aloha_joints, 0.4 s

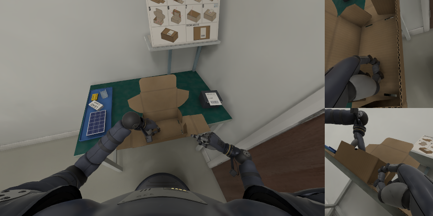R joints -22 19 14 96 115 -71 -97, 359 -204 754, 36 70 -62, 36 51 78, 0, tips 33 78 94, 28 110 121, 5 40 64, -10 38 59, -22 37 55. L joints 16 23 -39 121 29 -91 2, 388 76 776, -13 18 -98, -66 72 22, 0, tips 32 -78 94, 29 -110 121, 6 -40 64, -10 -38 58, -22 -37 55. Torso joints 664. Base. Head 0 52. Camera 123 1 1369, 62 0 -79, 0 -100 0
[0.274, 0.406, -0.685, 2.109, 0.502, -1.590, 0.038, 0.00, 0.032, -0.078, 0.094, 0.029, -0.110, 0.121, 0.006, -0.040, 0.064, -0.010, -0.038, 0.058, -0.022, -0.037, 0.055, -0.383, 0.333, 0.237, 1.682, 2.014, -1.233, -1.693, 0.00, 0.033, 0.078, 0.094, 0.028, 0.110, 0.121, 0.005, 0.040, 0.064, -0.010, 0.038, 0.059, -0.022, 0.037, 0.055, 0.664, 0.000, 0.000, 0.000, 0.000, 0.908]

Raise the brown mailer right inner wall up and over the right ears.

[0.287, 0.396, -0.703, 2.078, 0.496, -1.616, 0.036, 0.00, 0.032, -0.078, 0.094, 0.029, -0.110, 0.121, 0.006, -0.040, 0.064, -0.010, -0.038, 0.058, -0.022, -0.037, 0.055, -0.329, 0.289, 0.312, 1.482, 2.114, -1.295, -1.799, 0.00, 0.033, 0.079, 0.095, 0.029, 0.110, 0.121, 0.005, 0.040, 0.064, -0.010, 0.037, 0.059, -0.022, 0.037, 0.055, 0.663, 0.000, 0.000, 0.000, 0.001, 0.905]
